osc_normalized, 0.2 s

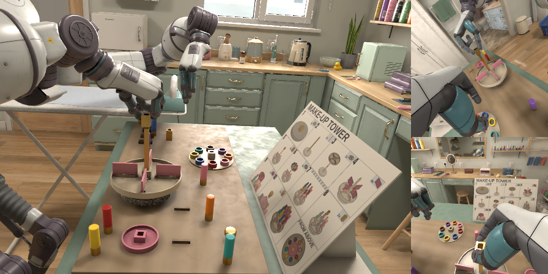R 606 -37 1076, -9 51 -85, 99 16 -1, 7, tips 22 39 153, 24 76 155, 9 56 78. L 637 228 1060, 0 0 -100, -15 99 0, 19, tips 21 -30 153, 23 -86 155, 9 -54 93. Camera 907 -739 1343, -19 90 -39, 97 23 7

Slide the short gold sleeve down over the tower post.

[-0.003, 0.000, -0.053, 0.000, 0.000, 0.000, 1.00, 0.000, 0.000, 0.000, 0.000, 0.000, 0.000, 0.000, 0.000, 0.000, 0.000, 0.000, 0.000, 0.000, 0.000, 0.000, 0.67, 0.000, 0.000, 0.000, 0.000, 0.000, 0.000, 0.000, 0.000, 0.000]
